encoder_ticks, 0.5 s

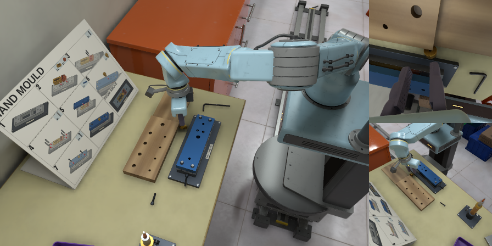R joints -67 63 -66 99 42 91 111, 497 286 797, -16 15 -98, 33 -92 -19, 29. Torso joints 429. Camera 289 852 1520, 21 -58 -79, -95 -33 -1
1281,2768,1297,3174,2532,3083,3315,29,429

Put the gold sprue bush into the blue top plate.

1298,2786,1295,3146,2493,3127,3382,29,429
